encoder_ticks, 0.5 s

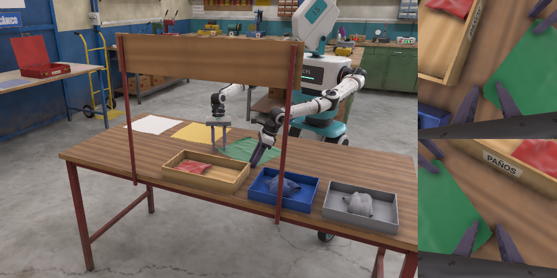R joints 81 1 -78 12 91 -67 -38, 714 -112 816, 24 29 -93, 71 -70 -3, 42. L joints 79 7 -76 26 86 -67 -28, 707 111 816, 25 -28 -93, -70 -72 3, 41. Torso joints 315. Base. Camera 1784 999 1523, -62 -68 -39, -74 67 0
2967,2057,1165,2189,3081,1288,1619,42,2945,2129,1183,2348,3023,1286,1728,41,315,0,0,2048

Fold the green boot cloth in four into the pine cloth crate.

2955,2098,1154,2286,3067,1295,1678,23,2936,2149,1180,2400,3014,1294,1762,23,315,0,0,2048
